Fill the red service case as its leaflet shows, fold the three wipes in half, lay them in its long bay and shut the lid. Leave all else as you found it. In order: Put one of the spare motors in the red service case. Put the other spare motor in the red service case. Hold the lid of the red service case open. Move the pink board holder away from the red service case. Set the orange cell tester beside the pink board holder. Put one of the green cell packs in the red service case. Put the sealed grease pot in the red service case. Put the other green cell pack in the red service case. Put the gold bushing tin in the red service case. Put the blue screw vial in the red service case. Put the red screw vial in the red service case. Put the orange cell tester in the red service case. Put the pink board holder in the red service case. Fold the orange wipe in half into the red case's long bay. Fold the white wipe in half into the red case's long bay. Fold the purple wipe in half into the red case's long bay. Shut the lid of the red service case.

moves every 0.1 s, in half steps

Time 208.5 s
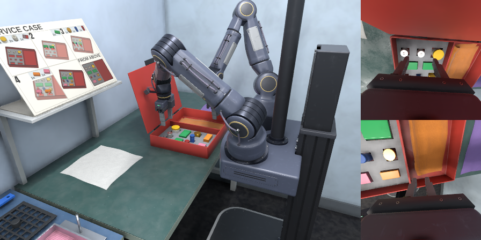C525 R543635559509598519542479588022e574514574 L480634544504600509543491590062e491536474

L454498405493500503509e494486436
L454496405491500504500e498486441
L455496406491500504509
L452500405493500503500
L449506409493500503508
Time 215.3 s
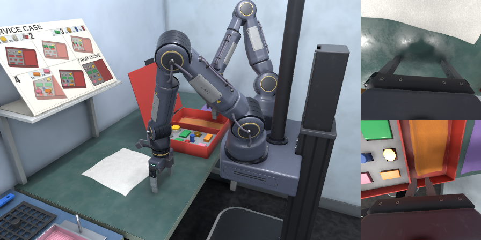C525 R543635558509598519542479588022e573513574 L480660461499600500543500591110e496529435

L509502496
hold
hold
R483498488498492501503 L496484502499494498496
R463498474496480500505 L487464504499488498489
R445498460493472499500 L471450509500480500500
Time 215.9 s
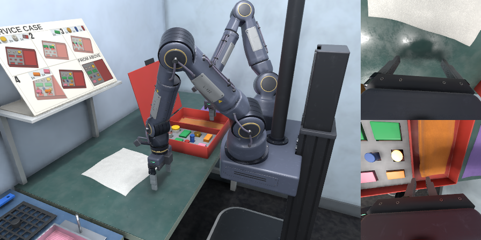C525 R537635555508598518534481592027e571514574 L479655461500600500537500593110e499527433

R433498453491466500503 L461448512500474500483
R429498450491462500500 L457462507500470500500
R428498448491462500503 L455478504500468500493
R427496446492462502500 L452490501500466500500
R427496446490462503500e452530501 L448494503500464500494
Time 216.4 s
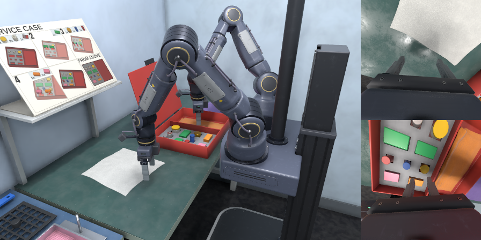C525 R518634541503599512501488599032e558520572 L466648463501600500509500600081e501526432

R428498448491462500500 L448494503498464501500
R428498448491462500505 L448492503498464501494
R431498449491464500500 L449494500500466500500
R430496447489462501503 L447494501501466502494
R431498449490462503500 L449494500501466502500
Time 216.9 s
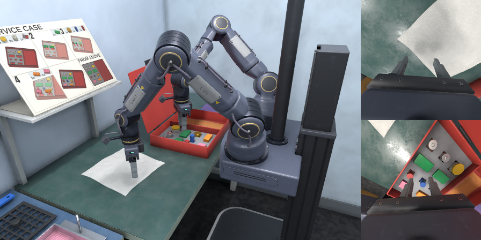C525 R499634527501600504467497594040e545529571 L452647463500600500477500597069e496529435

R429500450492462502503 L447492501500464500494
R421504451494464501500 L447494501500464500500
R417510456496466500500 L448494503498466501494
R413516458498466501500 L450494502498466501500e478522510
R409520459499466503506 L448494503501464502494
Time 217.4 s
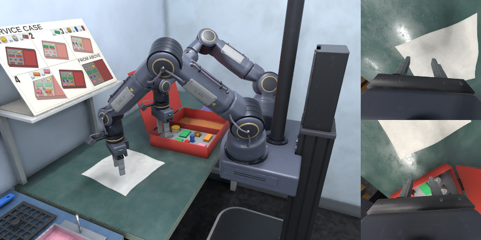C525 R477636515501600500439500579048e530542564 L438646464501600500447501585051e491534438

R407522458499466503500 L453500503501464502500
R406524461501466502500 L457504503500466500500
R416534469501468502500 L464514504498470501500
R431544480501474502500 L470524508498472501500
R454548493499482503500 L479530508500478500500
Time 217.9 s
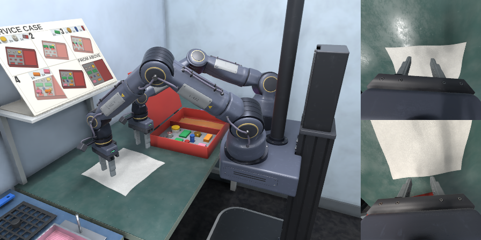C525 R455646507500600500419500559049e518562550 L427650465501600499425501566051e485541442

R474546501499490503500 L486532507501480502500
R486540507501496502500 L491528504501484502500
R490534507500496500500e491538495 L494522505500488500500
R494528505 L495518504500490500500
R495522504 L497514504498492501500
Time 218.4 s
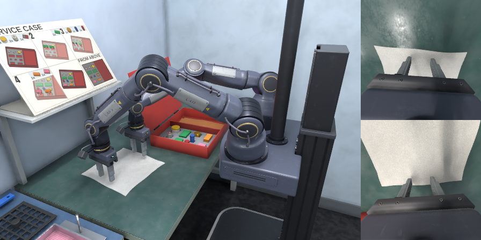C525 R451656508501600500417501555049e515572547 L424657466501600500417501556051e481546445

R499510503501498502500 L499506503
hold
hold
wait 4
R504498503
hold
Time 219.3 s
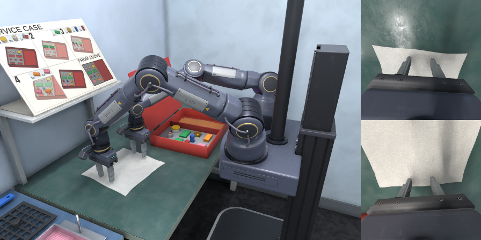C525 R451656508500600500416500555049e515573547 L424657466501600499417501555051e480547446

hold
hold
R503502501 L503502501
R503508501 L503508501
R503514501 L502512499
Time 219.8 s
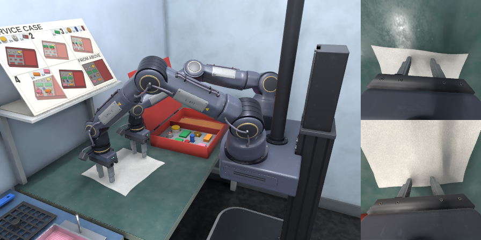C525 R451658509500600500416500555049e515573547 L424658466501600499417501555051e480548446

R501516502 L502510499
R503512501 L503508501
R503508501 L503508501
hold
L503506501
hold
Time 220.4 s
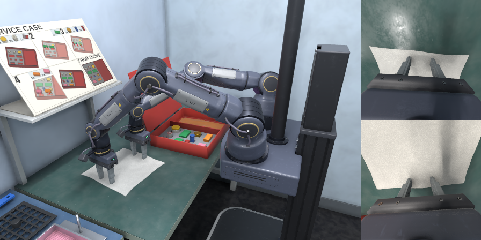C525 R451659509500600500416500555049e514575546 L424659466500600499417500555050e479549446

R502506499
R503506501500500500496 L503504501500500500494
R503504501
hold
hold
hold
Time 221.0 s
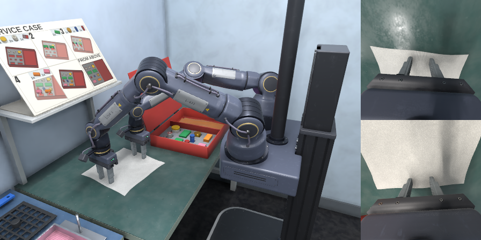C525 R451659509500600500416500555045e514575546 L424659466500600500417500555045e479549446

hold
R503504501500500500494 L504504500499500498494
hold
hold
hold
R504504500498500501494 L504504500502500499494
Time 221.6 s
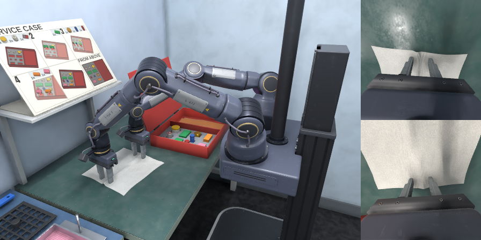C525 R451659509500600500416500555040e514575546 L424659466500600499417500555039e479549446

hold
R503506501500500500500 L506506499499500498500
hold
R504504500500500500494 L506504499499500498494
hold
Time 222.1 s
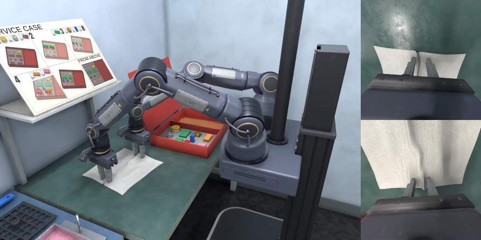C525 R451659509500600500417500555029e514575546 L424659466500600500417500555028e479549446

L506506499
hold
R503506501500500500494 L506506499500500500494
hold
L506506499499500498500
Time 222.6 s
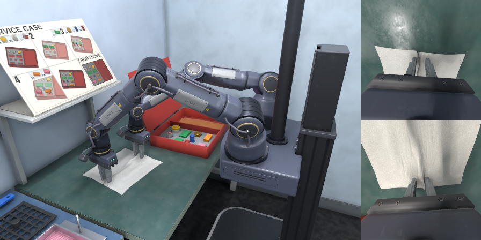C525 R451659509500600500417500555023e514575546 L424659466499600500417500555022e479548446

R503504501
R503504501500500500494 L506504499499500498494
hold
L504506500
R504504500500498500497
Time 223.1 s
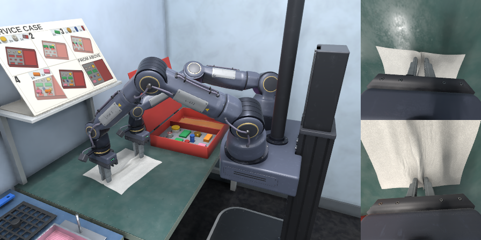C525 R451659509500600500417500555015e514575546 L424659466500600500417500555017e479549446

R504506500500498500494 L504506500499500498494
R504506500500500500500 L504504500
R503504501
hold
R503506501500500500496 L506506499500500500496
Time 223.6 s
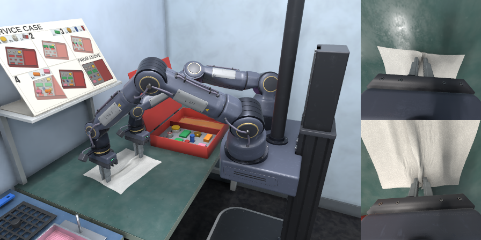C525 R451659509500600500417500555009e514575546 L424659466500600499417501555008e479549446

hold
L504504500
R503504501
R504504500500500500495 L503504501502500499495
R504504500500500500495 L503506501
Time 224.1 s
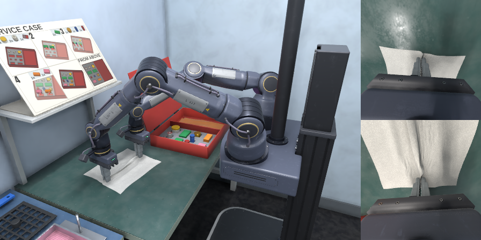C525 R451659508500600500417500555003e514575546 L424659466500600500416500555002e480549446

L501504502500500500500
R503506501
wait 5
R503504501
hold
hold
hold
hold
R503506501
hold
hold
R503504501
hold
hold
hold
hold
R503506501
hold
R503504501
hold
hold
hold
hold
R503506501
hold
hold
R503504501
hold
hold
hold
hold
R503506501
hold
R503504501
hold
hold
hold
R503506501 L501502502
hold
R503504501 L501504502
hold
hold
hold
hold
R503506501
hold
hold
hold
R504492500500496500500 L501492502500498500500
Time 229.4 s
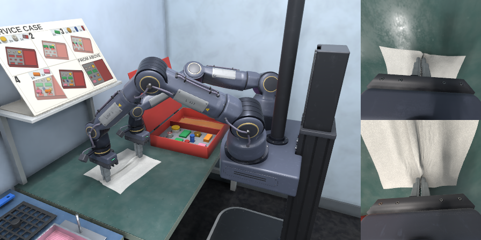C525 R451659508500600500417500555003e514575546 L424659466500600500416501555002e479549446

R506480499501494502500 L503478501501496502500
R506462499 L505462502
R508450498 L507448501
R508444498 L507444501
R508440498 L506438499
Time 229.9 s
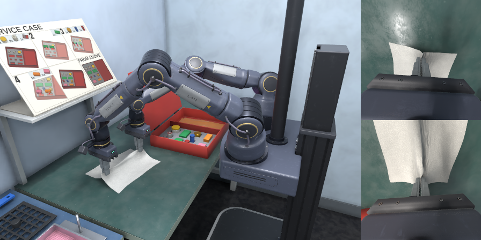C525 R452650508499600500415499553003e516568547 L425650466499600500416499554002e483542445

R507438497 L506438499
R511438495499502498500 L508436498499502498500
R513440496 L511440499
R517440494500504500500 L513440498500504500500
R521442492500504500500 L516442497500504500500
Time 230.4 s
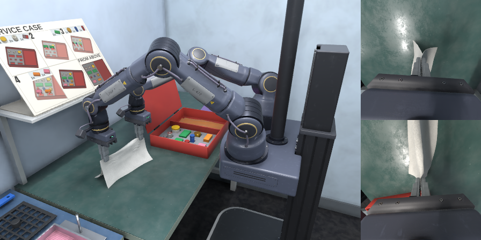C525 R454634507500600500416500554003e519558548 L427634465500600500416500555002e490533444

R525444492500504500500 L520444495500504500500
R527444491500504500500e514472511 L521444497500506500500
R529444491500506500500e516470510 L521444497500506500500
R525450492500506500500 L519450498500504500500
R523456493500504500500 L516454497500504500500
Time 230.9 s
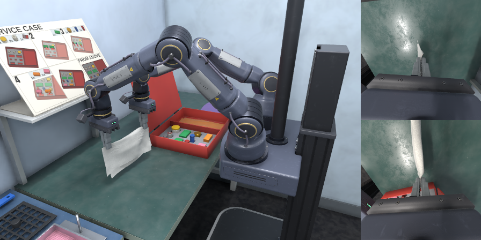C525 R460620504500600500419500558003e523549550 L431620464500600500419499558002e498526441

R519464493 L514464498
R513474496500502500500 L511474499499502498500
R508486498 L506486499
L503494501
hold
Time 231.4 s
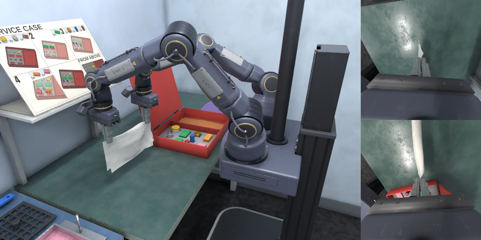C525 R463614503500600500420500559003e525546550 L433614464501600500420500560002e501524440

hold
hold
hold
hold
hold
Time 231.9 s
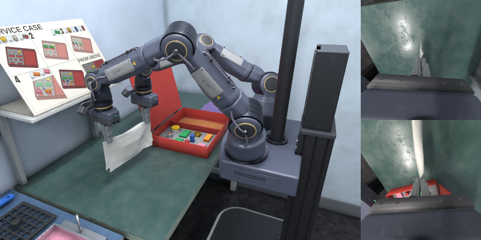C525 R463614503500600500420500559003e525546550 L433614464500600500420500560002e501524440

hold
hold
hold
hold
R520496508498506501500 L514496511501506502500
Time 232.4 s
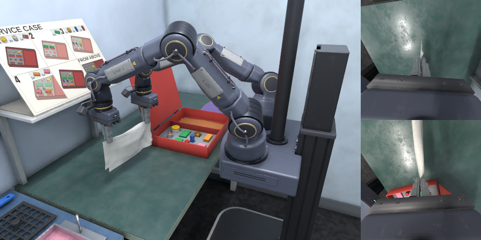C525 R463614503500600500420500559003e525546550 L433614464500600500420500560002e501524440

R539494517498514501500 L526492525501512502500
R556490524498516501500 L539488539499516503500
R564488527500516500500 L544488545498518501500e516488501
R575486531500520500500 L552486553500520500500
R580486532500522500500 L556486557500520500500
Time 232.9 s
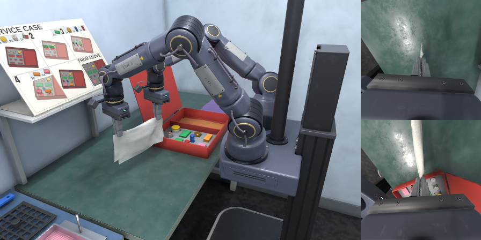C525 R476612509499600500429500570003e534535560 L442612473499600500429500571002e506520440

R583486533499522498500 L558486561500522500500
R581486534499522498500 L556486562500522500500
R578488533500522500500e558464537 L555486562502522499500
R579488535500522500500 L556486566502522499500
R573490536502522499500 L553490568500522500500
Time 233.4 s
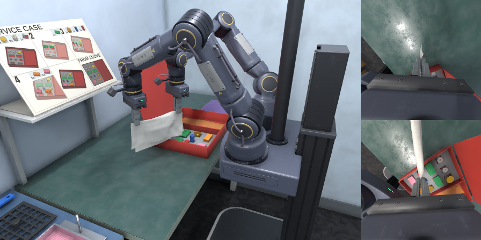C525 R497609518499600499445500583003e550524570 L457609490499600501445499583002e511516443

R569490538502522499500 L551492573500522500500
R565494542502522499500 L548494577503524501500
R562496546502522499500 L545494578503524501500
R558496547503524501500 L543496584503524501500
R554496547503524501500 L539498586503524501500
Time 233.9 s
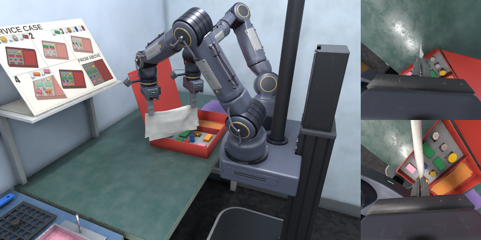C525 R514608529499600501463498593003e568516575 L468608510499600502463498593002e510516451

R550498549504524500500 L538498588505524502500
R549500550504524500500 L539498590505524502500e481514544
R548500548504524500500 L539498590504524500500
R549500550504524500500 L539500590504524500500
R547500551504524500500 L540500592504524500500
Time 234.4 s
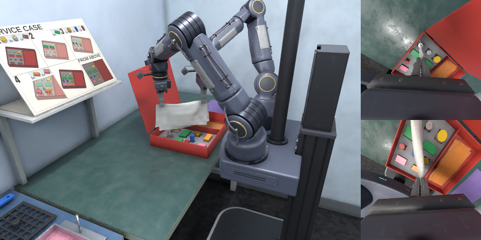C525 R526608542499600505484495599003e585511576 L478608534499600505484495599002e506520463

R544500550504524500500 L542500591505524502500
R544500550504526500500 L542500591505524502500
R543500548504524500500 L543500588504524500500
R541500549504524500500 L543500588504524500500
R540500550504524498500 L543500588504524500500
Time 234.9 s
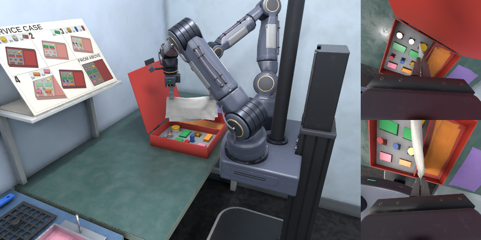C525 R538608556500600509506491599003e601509573 L489608558500600509506491599002e505525480

R539502548504524498500 L543502588506524499500e498536565
R538504551506522499500 L544504592506524499500e501540566
R536506551506522499500 L543506588506522499500
R535508554508522498500 L543508590508522498500
R531512556507522497500 L543512588508522498500
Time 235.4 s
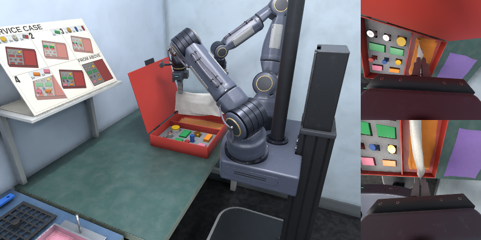C525 R547610570503599513527487595003e610509569 L500609582504599513527486595002e507535498

R529512555507520497500 L540512587508520498500
R527512551507518497500 L537512582508518498500
R526512545508516498500 L535512572508516498500
R519510535506512499500 L527510556506514499500
R512506525504510498500 L521506539504510498500
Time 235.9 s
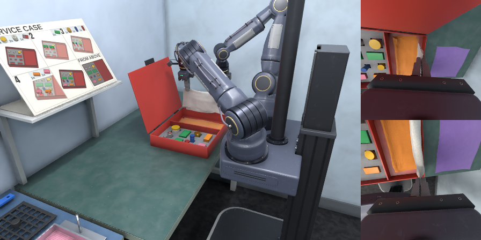C525 R554614583508598517541481589003e612509568 L509613603508598518541481589002e513548514

R506502513 L511502519
hold
hold
hold
hold
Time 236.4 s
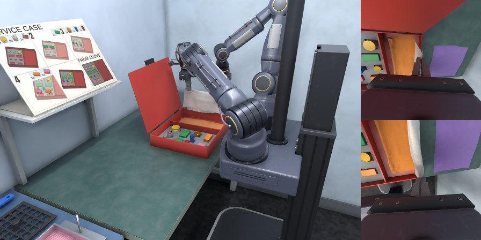C525 R554614585509598518543480588003e611509569 L511614605509598518543480588002e515550517

hold
R499498494 L500498496
hold
L500498496
hold
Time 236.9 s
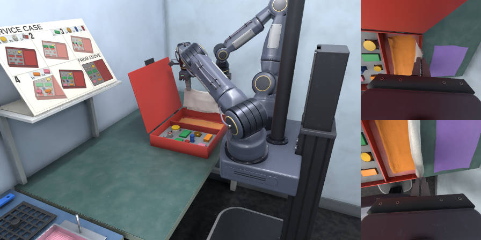C525 R554614584509598518543480588003e611509569 L510614605509598518543480588002e514550517

hold
hold
hold
hold
hold
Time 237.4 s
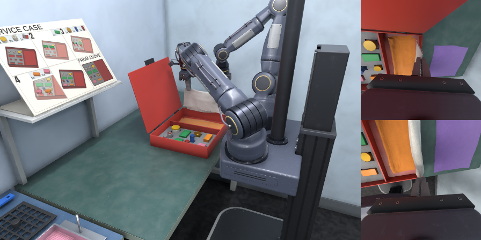C525 R554614584509598518543480588003e611509569 L510614605509598518543480588002e514550517

hold
hold
hold
hold
hold
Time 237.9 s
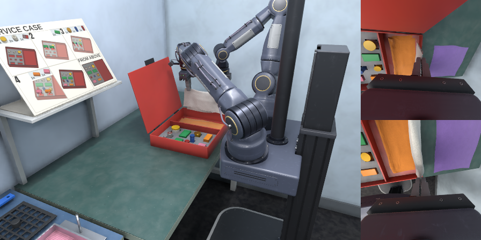C525 R554614584509598518543480588003e611509569 L510614605509598518543480588002e514550517

hold
hold
hold
R499506498503500501500 L499506498
R499514498 L499516498502500499500
R500524500 L498526501
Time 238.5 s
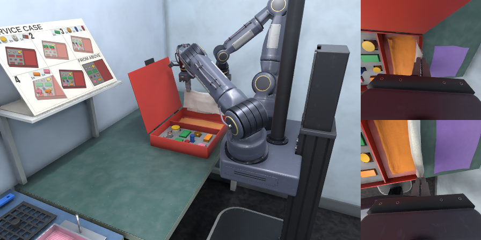C525 R554616584509598519543479588003e610509570 L510616605509598519542479588002e514551517

R500530500502500499500 L498530501502500499500
R501534502 L498534501503500501500
R500536500502500499500 L498536501504500500500
R498536496504500498500 L498536496
R498536492 L497536493
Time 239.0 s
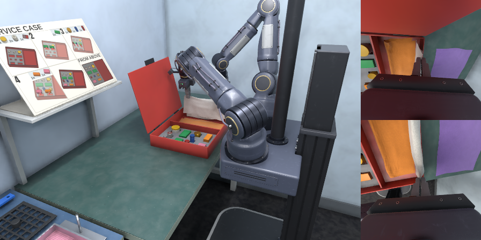C525 R553626585510597521542477588003e601510575 L509626606509597521542477588002e512554517

R494534487504500500500 L494534487504500498500e476512492
R491532482504500500500 L491532482
R491532478504500498500 L491532478505500497500
R491532478504500498500e445518529 L491532478
R490530476504500498500 L490530476504500498500
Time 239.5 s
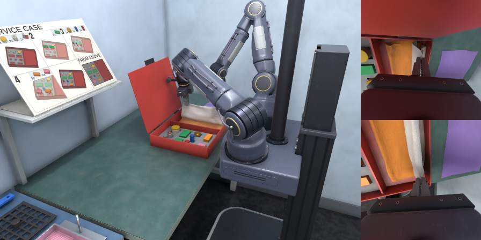C525 R551635580511596524542474587003e588514582 L507635602511597524542474587002e506555513

R490530474504500500500 L490528474504502498500
R489528472504500500500 L488528470505502497500
R489526472504500498500 L489526472
R490526474504500498500 L490526474504500498500
R490528474504500498500 L490526474504500498500
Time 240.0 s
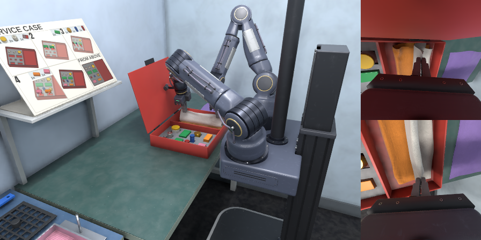C525 R548643574512595527541470586003e573519584 L504643595513595527542470586002e500554508

R486528471504500498500 L488528470504500498500
R486526471504500498500 L487526473504500498500
R488526470504500498500 L488524470504500498500
R489526472 L488524470504500498500
R489522472503500501500 L489522472
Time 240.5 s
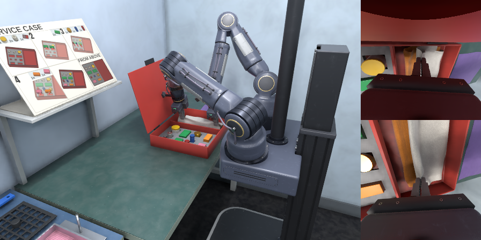C525 R545650567514595530541467585003e557526582 L501650588514594530541467585002e495555503

R490520476503500501500 L489522477502500499500
R493514481502500499500 L493516481502500499500
R496510487502500499500 L495512485
R498506492
hold
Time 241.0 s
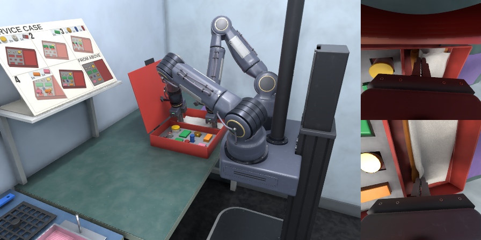C525 R543654563514594531541466585003e549530579 L499653584515594531541466585002e492556500

hold
hold
hold
R502498499500500500517 L501498497502500499518
hold
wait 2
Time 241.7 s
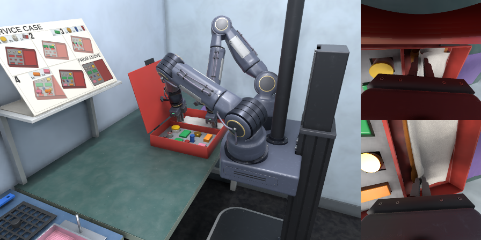C525 R543653563514594531541466585012e549530579 L499653584515594531541465584020e492556500

hold
hold
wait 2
R498494492 L499494494499498503500
R496488487497500499500 L497488488497498504500
R496480487496498500500 L497480488495500503500
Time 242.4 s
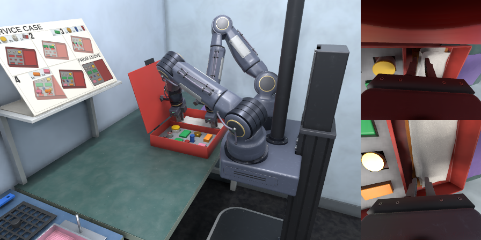C525 R542652562514594530541467585020e550529579 L498652583513594530541467585020e492554499

R497474490495498503500 L497474490495500503500
R501468493495500503500 L501468493495500503500
R501464493495500503500 L503464492495500503500
R502462495495500503500 L502460495493500503500
R502462495495500503500 L502460495493500503500e507486497
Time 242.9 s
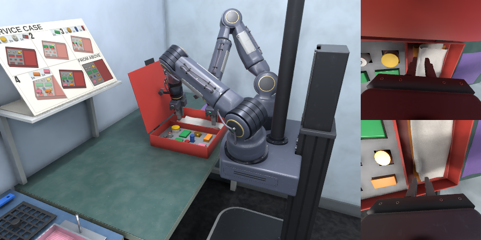C525 R542643560512596525541472587020e560523580 L498643581511596525541473587020e495549499

R502462495495500503500 L503460496495500503500e507486497
R502462495495500503500 L502462495495500503500
R503464496495502503500 L502464495495500503500
R502468495495500503500 L502468495495500503500
R500474496495500503500 L502474495
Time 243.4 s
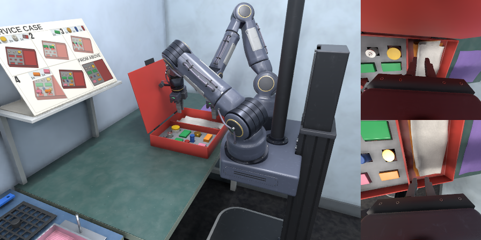C525 R542634559509598520541478588020e573517581 L498634581509598520542478588020e498544498

R501482497 L501480497496500502500
L501490497
R501496497
hold
hold
hold
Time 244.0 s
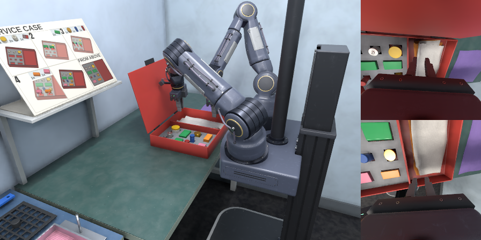C525 R542632559509598519542479588020e576516580 L498632580508598518542480588020e499543498

B496493500
B489482500
B481469501
B475460501
B470453500
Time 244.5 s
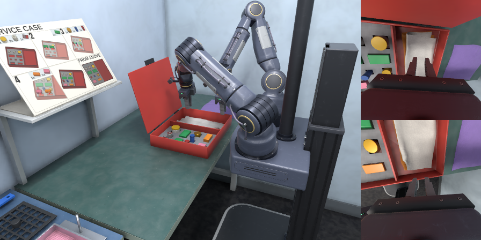C525 R556632567509598519542479588020e587516587 L512632589508598519542479588020e510543505

B467449500
B468449500
B471452501
B475459501
B480469500
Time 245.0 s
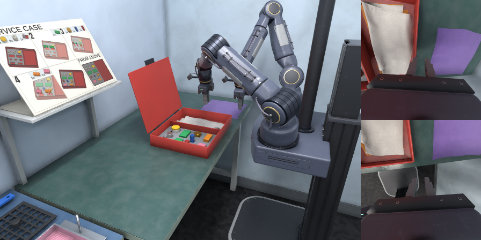C525 R581633583509598519542479588020e612516604 L537632605508598518542480589020e535543521

B488481500
hold
hold
hold
hold
